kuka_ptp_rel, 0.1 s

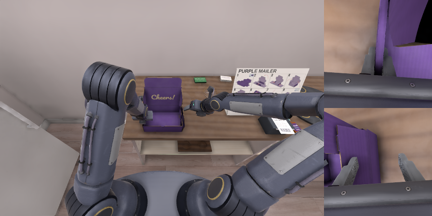R joints 33 28 36 117 -45 19 37, 488 -172 920, 42 33 -84, -1 -93 -37, 72. L joints -40 51 -34 113 5 5 12, 491 106 828, 38 0 -92, 0 -100 0, 9. Torso joints 504. Base. Head 0 52. Camera 47 -1 1511, 61 0 -79, 0 -100 0

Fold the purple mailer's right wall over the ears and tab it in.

R: PTP_REL {A1 -6.62, A2 0.51, A3 -6.81, A4 1.09, A5 -2.13, A6 -4.97, A7 4.91}
R: GRIP(72.3)
L: GRIP(6.3)
